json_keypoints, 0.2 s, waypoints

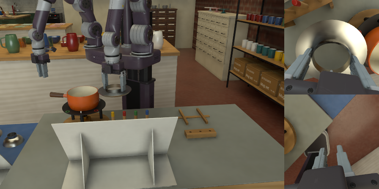R 387 -267 238, -1 0 -100, 10 -99 0, 25. L 330 221 250, 0 2 -100, 17 -99 -2, 86. Base. Camera 1108 936 645, -75 -54 -38, -58 82 -1
{"right": {"points": [388.0, -266.6, 357.9, 385.0, -244.2, 237.9, 389.6, -289.1, 237.9]}, "left": {"points": [330.8, 219.0, 369.9, 339.2, 168.5, 249.1, 321.6, 273.2, 250.7]}, "base": [0.0, 0.0, 0.000]}

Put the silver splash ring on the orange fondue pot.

{"right": {"points": [387.9, -266.8, 357.9, 384.9, -244.3, 237.9, 389.5, -289.2, 237.9]}, "left": {"points": [335.5, 163.0, 371.2, 342.3, 115.8, 251.0, 327.2, 211.0, 251.4]}, "base": [0.0, 0.1, 0.000]}
